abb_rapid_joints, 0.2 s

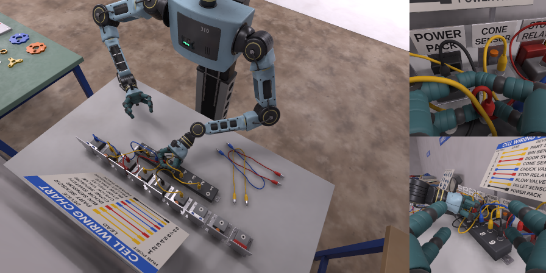R joints 43 68 -100 111 51 44 86, 397 -110 155, 53 84 9, 85 -53 0, 70, tips 19 -43 129, 19 43 129, -19 43 129, -19 -43 129. L joints 11 35 -50 104 149 37 -20, 542 105 72, 90 -23 -37, -25 -97 0, 0, tips 19 2 109, 19 -7 111, -19 -1 107, -19 23 109. Torso joints 770. Base. Camera 807 419 930, -49 -24 -84, -52 85 6
T_ROB_R: MoveAbsJ [43.0,68.4,-99.6,111.5,50.7,44.4,86.4], vmax, fine, tool0;
T_ROB_R: g_MoveTo 69.8;
T_ROB_R: Set_thumb [18.5,-42.8,129.0];
T_ROB_R: Set_index [18.6,43.2,129.1];
T_ROB_R: Set_middle [-18.6,43.1,128.7];
T_ROB_R: Set_ring [-18.6,-42.9,128.8];
T_ROB_L: MoveAbsJ [11.3,34.5,-50.4,103.7,149.2,36.8,-20.1], vmax, fine, tool0;
T_ROB_L: g_MoveTo 0.0;
T_ROB_L: Set_thumb [18.6,2.5,109.4];
T_ROB_L: Set_index [18.6,-6.7,110.8];
T_ROB_L: Set_middle [-18.6,-1.2,106.6];
T_ROB_L: Set_ring [-18.6,23.0,109.0];
Set_torso [770.4];
Set_base [0.0,0.0,0.0];

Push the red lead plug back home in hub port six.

T_ROB_R: MoveAbsJ [43.1,68.3,-99.6,111.4,50.7,44.4,86.6], vmax, fine, tool0;
T_ROB_R: g_MoveTo 69.7;
T_ROB_R: Set_thumb [18.6,-42.7,128.4];
T_ROB_R: Set_index [18.6,42.4,129.1];
T_ROB_R: Set_middle [-18.6,42.8,128.5];
T_ROB_R: Set_ring [-18.6,-42.6,128.6];
T_ROB_L: MoveAbsJ [10.9,33.6,-50.2,101.6,147.4,35.4,-18.9], vmax, fine, tool0;
T_ROB_L: Set_thumb [18.6,-9.3,98.7];
T_ROB_L: Set_index [18.6,11.1,93.1];
T_ROB_L: Set_middle [-18.6,10.9,95.1];
T_ROB_L: Set_ring [-18.6,6.3,97.8];
Set_base [-0.1,0.1,0.0];
